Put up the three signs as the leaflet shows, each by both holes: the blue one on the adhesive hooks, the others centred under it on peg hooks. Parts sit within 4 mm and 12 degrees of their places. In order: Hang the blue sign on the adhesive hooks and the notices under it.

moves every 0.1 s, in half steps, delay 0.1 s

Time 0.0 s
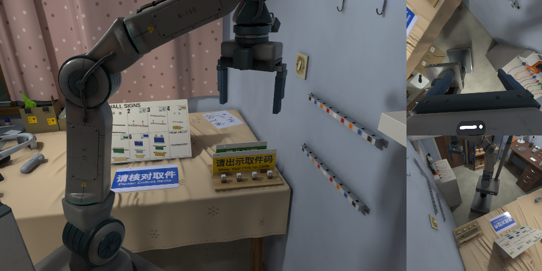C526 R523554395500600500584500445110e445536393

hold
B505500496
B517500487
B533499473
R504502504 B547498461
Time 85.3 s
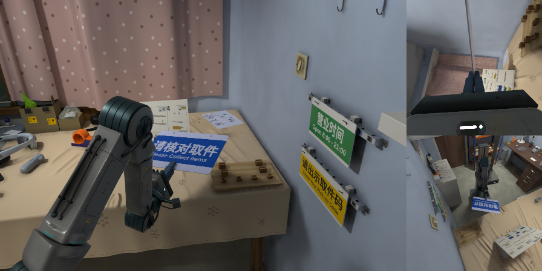C526 R476628473542470586524595521002e455560400

R585410476516524485500
R585412476514526486500
R583412476514526486500
R583410476514524486500
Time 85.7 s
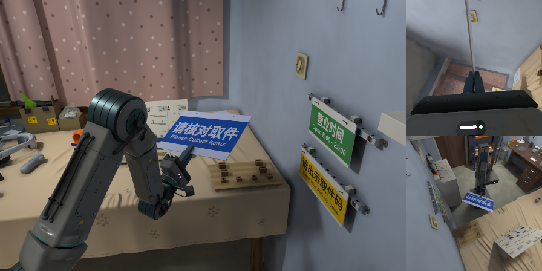C526 R491612469551459576536590525002e454555394

R583410476514524486500
R583410476514524486500
R580412476513524485500
R581412475514526483500
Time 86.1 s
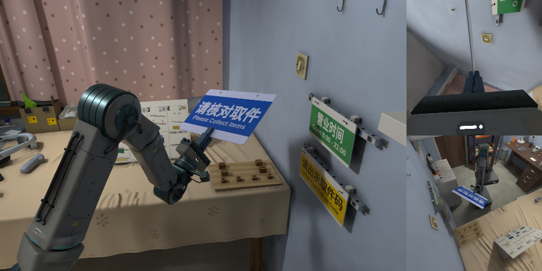C526 R508594464558447562549583526002e453551388

R583412473516526485500
R581412475514524486500
R581412475514524486500
R580412473514524486500
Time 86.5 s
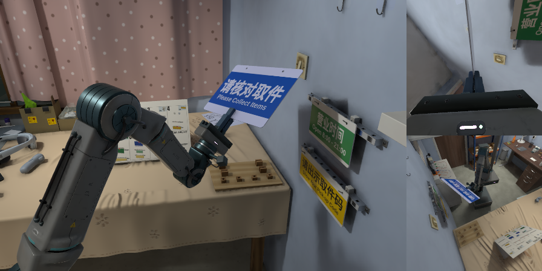C526 R525576459561435545562575524002e454550385

R580414476513524485500
R578414475513524485500
R578414475514524486500
R577416476514524486500
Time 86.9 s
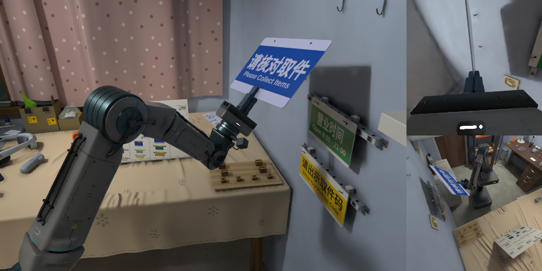C526 R541558454560425528573566519002e457552385

R578418478512524486500
R578434480510520487500
R577452487509514489500
R575480497506508489500
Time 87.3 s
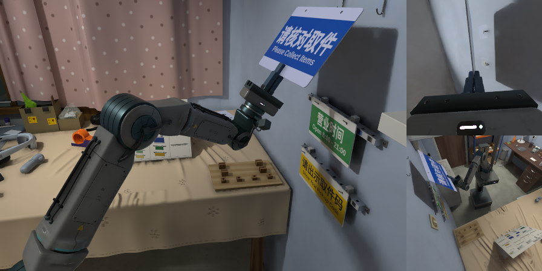C526 R557542449556418511581557512002e464557388

R573498504503504492500
R562510507502502493500
R542510507
R521508505
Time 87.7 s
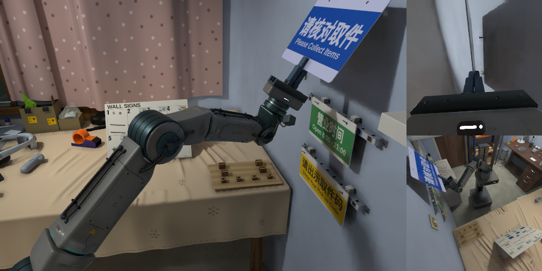C526 R571540449551414506585551511002e475569392

hold
hold
R497498500
hold
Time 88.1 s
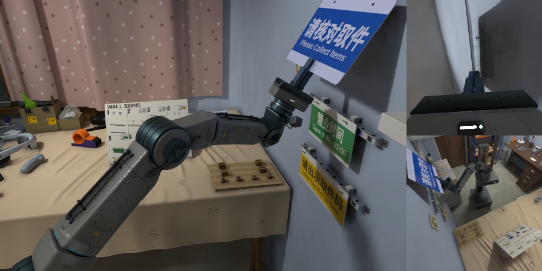C526 R574541449550414506586550511002e477572394

R503500500499500499500
R511502500
R516506499499500499500
R513508499
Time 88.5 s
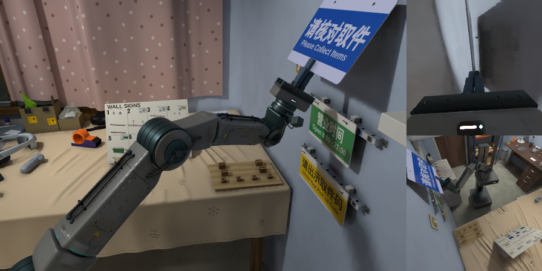C526 R576541449550413507586550510002e478573394

R508510500
R506510500500500497500
R508512500
R511514500500500494500
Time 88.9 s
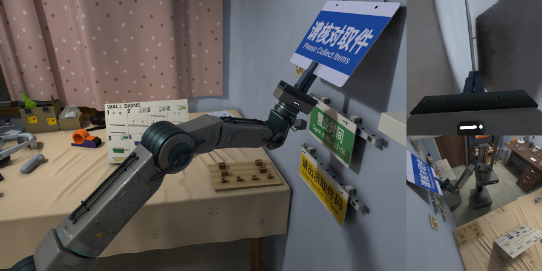C526 R577543449549413507586549510002e479575394

R513514502502500493500
R516514502500500492500
R516512502500500492500
R514512500500500492500
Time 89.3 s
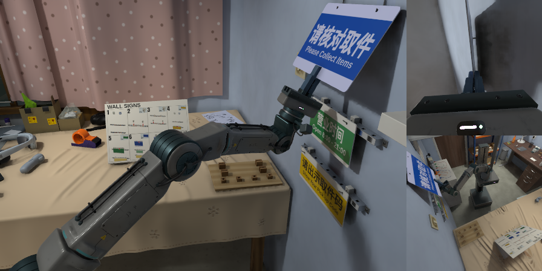C526 R580546450544410507589544511002e483581396

R510508502
hold
hold
hold
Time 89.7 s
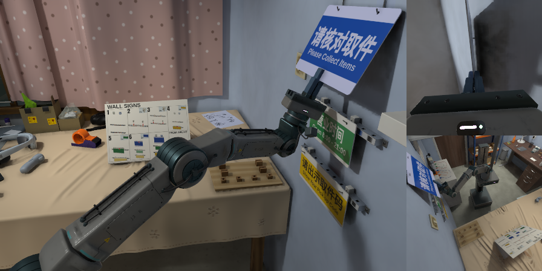C526 R582547450541409506590542511002e486586397

hold
R499500501501500499510
hold
hold
hold
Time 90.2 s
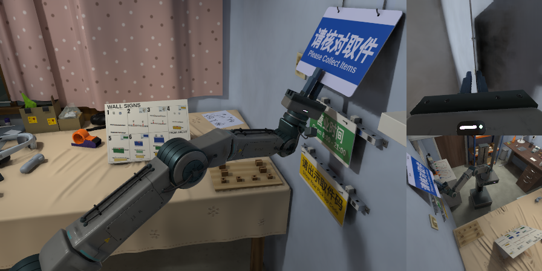C526 R582547450541409506590541511012e486587397

R501500499499500501505
R506508500498500504500
R513514499500500508508
R521524502500500514500
